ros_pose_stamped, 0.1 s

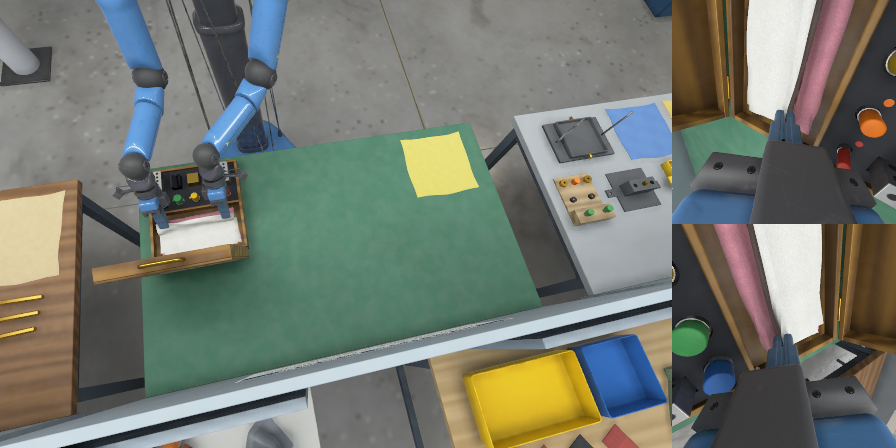R 567 -274 51, 47 1 -88, 88 2 47, 3. L 564 -75 51, 47 1 -88, -88 -2 -47, 3. Base. Camera 1043 128 1166, -32 13 -94, 19 98 7
right_pose: {position: {x: 0.5670, y: -0.2744, z: 0.0512}, orientation: {x: 0.678, y: 0.695, z: 0.172, w: 0.169}}
right_gripper: {position: 0.0025}
left_pose: {position: {x: 0.5639, y: -0.0749, z: 0.0512}, orientation: {x: -0.694, y: 0.679, z: -0.169, w: 0.172}}
left_gripper: {position: 0.0026}
base: {forward: 0.0000, left: 0.0000, turn_left: 0.000}

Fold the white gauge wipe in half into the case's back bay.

right_pose: {position: {x: 0.5600, y: -0.2746, z: 0.0423}, orientation: {x: 0.678, y: 0.695, z: 0.172, w: 0.169}}
right_gripper: {position: 0.0050}
left_pose: {position: {x: 0.5563, y: -0.0750, z: 0.0428}, orientation: {x: -0.693, y: 0.679, z: -0.169, w: 0.171}}
left_gripper: {position: 0.0053}
base: {forward: 0.0000, left: -0.0001, turn_left: 0.000}
